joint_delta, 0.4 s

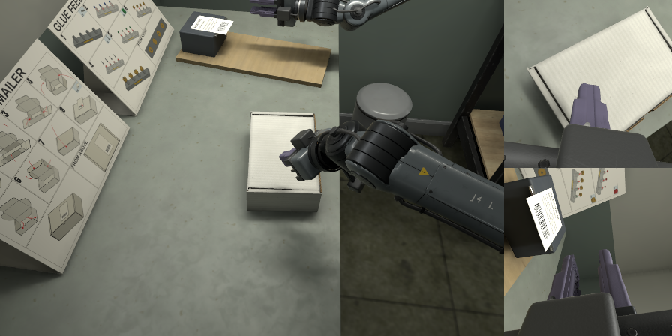R joints 9 44 -29 83 33 -16 -44, 644 -490 160, 95 -31 -6, 6 -2 100, 24. L joints 51 38 -58 91 -52 -17 74, 600 94 152, 40 -54 -74, -72 -69 11, 0. Torso joints 508. Base. Camera 689 629 791, -2 -63 -78, -100 3 0

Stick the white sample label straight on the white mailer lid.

R573412469343498580493500 L500500500500500500500500 B500500500
